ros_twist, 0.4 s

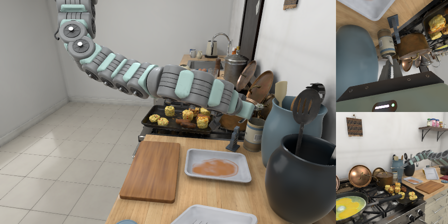R 755 -95 177, 51 69 -51, -80 60 1, 10. Base. Camera 567 -799 503, -13 89 -43, 99 14 0

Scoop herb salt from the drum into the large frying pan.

twist: {linear: {x: -0.022, y: 0.204, z: 0.043}, angular: {x: 0.08, y: -0.06, z: 0.17}}
gripper: {position: 0.000}
cmd_vel: {linear: {x: 0.000, y: 0.000}, angular: {z: 0.000}}
